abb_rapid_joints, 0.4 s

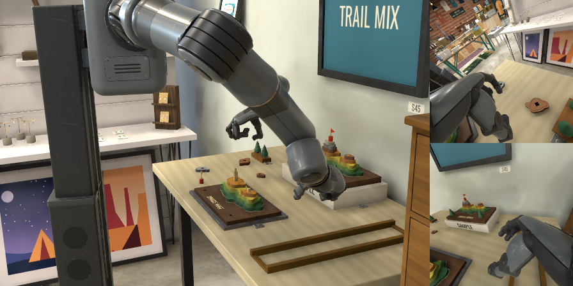R joints 43 78 -82 114 128 -3 -8, 461 -165 120, -16 65 -74, 97 24 0, 64, tips 17 6 124, 27 87 125, 6 87 125, -13 41 66. L joints 40 71 -70 105 85 -98 -141, 389 377 107, 4 15 -99, 99 -13 2, 31, tips 17 -14 108, 27 -78 110, 6 -44 75, -13 -40 66. Torso joints 834. Base. Camera 111 -1261 566, 10 96 -27, 99 -11 -3
T_ROB_R: MoveAbsJ [43.3,78.5,-82.0,113.6,128.2,-3.3,-7.6], vmax, fine, tool0;
T_ROB_R: g_MoveTo 64.0;
T_ROB_R: Set_thumb [16.9,6.4,123.8];
T_ROB_R: Set_index [27.2,86.6,124.7];
T_ROB_R: Set_middle [5.6,87.2,124.5];
T_ROB_R: Set_ring [-13.1,40.6,66.4];
T_ROB_L: MoveAbsJ [40.3,71.0,-70.0,105.3,85.3,-97.6,-141.1], vmax, fine, tool0;
T_ROB_L: g_MoveTo 30.6;
T_ROB_L: Set_thumb [17.2,-14.1,108.4];
T_ROB_L: Set_index [26.8,-78.5,109.9];
T_ROB_L: Set_middle [5.6,-44.0,75.0];
T_ROB_L: Set_ring [-13.1,-40.3,66.3];
Set_torso [833.6];
Set_base [0.0,0.0,0.0];

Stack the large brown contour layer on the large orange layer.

T_ROB_R: MoveAbsJ [42.8,78.4,-81.6,113.5,128.2,-3.5,-7.7], vmax, fine, tool0;
T_ROB_R: g_MoveTo 63.9;
T_ROB_R: Set_thumb [16.8,6.6,123.8];
T_ROB_R: Set_index [27.6,86.4,124.8];
T_ROB_R: Set_middle [5.6,87.5,124.5];
T_ROB_R: Set_ring [-13.4,40.7,65.9];
T_ROB_L: MoveAbsJ [37.9,66.0,-77.0,90.1,74.0,-89.4,-158.9], vmax, fine, tool0;
T_ROB_L: Set_thumb [17.3,-14.0,108.5];
T_ROB_L: Set_index [27.2,-78.6,110.0];
T_ROB_L: Set_middle [5.6,-44.0,75.1];
T_ROB_L: Set_ring [-13.2,-40.3,66.4];
